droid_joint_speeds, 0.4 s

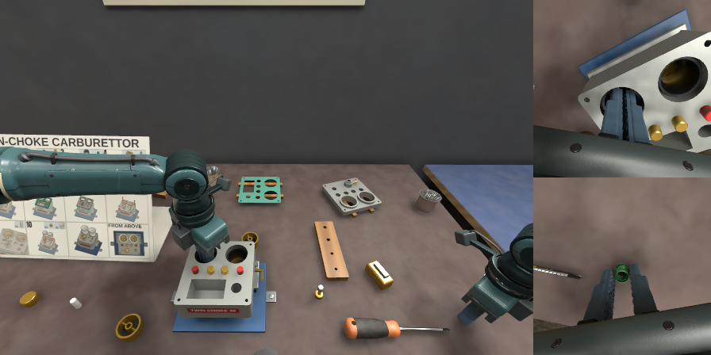R joints 94 86 -119 118 78 -68 4, 332 -399 24, 1 1 -100, 50 -87 0, 19. L joints 94 37 -104 110 89 -78 33, 412 122 95, 0 0 -100, -65 -76 0, 3. Torso joints 379. Base. Head 0 37. Camera 116 0 521, 80 0 -60, 0 -100 0

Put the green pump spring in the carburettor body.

[0.02, 0.02, 0.03, 0.02, 0.02, -0.05, -0.01, 0.90, 0.03, 0.01, 0.03, 0.01, 0.04, -0.04, 0.00, 0.94, 0.000, 0.000, 0.000, 0.000, 0.00, 0.00]
